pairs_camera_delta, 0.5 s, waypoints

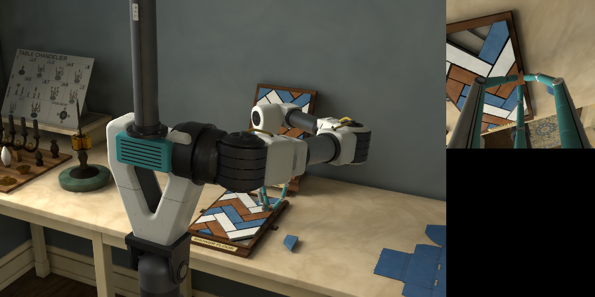R 149 184 1794, 6 97 23, 37 20 -91, 15, tips 0 -13 199, 11 7 199, -12 7 199. Base. Camera 916, 0 -92 -38

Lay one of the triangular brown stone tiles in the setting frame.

position x=-1 y=-40 z=+115 rotation rx=+0.3 ry=+43.8 rz=+6.8 grip=-14 thumb thumb_x=+0 thumb_y=+14 thumb_z=-5 index index_x=-15 index_y=-11 index_z=-6 middle middle_x=+16 middle_y=-11 middle_z=-7 | base forward=+0 left=+0 turn_left=+0.0
